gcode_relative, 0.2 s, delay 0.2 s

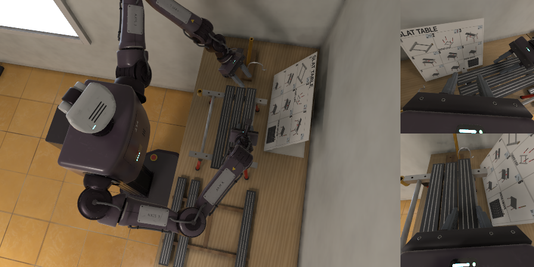R 488 229 210, 0 68 -73, 100 0 0, 43. L 453 401 318, 65 -28 -71, -39 -92 1, 45. Base. Camera 472 -256 1541, -12 30 -95, 98 20 -6

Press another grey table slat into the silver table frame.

T1 G91 G1 X0.7 Y-0.9 Z-0.4 A0.0 B0.0 C0.0 S58.0
